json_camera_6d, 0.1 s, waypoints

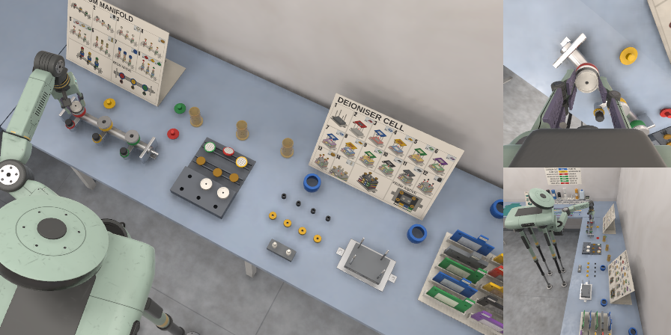R -609 -219 1916, 2 39 92, 94 -31 11, 38. Base. Camera 1771, -2 -40 -92
{"arm": {"position": [-0.609, -0.219, 1.916], "rotation": [-0.328, -0.866, 0.378, 0.945, -0.308, 0.113], "gripper": 0.038}, "base": [0.000, 0.000, 0.000]}

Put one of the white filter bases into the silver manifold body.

{"arm": {"position": [-0.609, -0.218, 1.920], "rotation": [-0.342, -0.858, 0.384, 0.939, -0.322, 0.118], "gripper": 0.033}, "base": [0.000, 0.000, 0.001]}
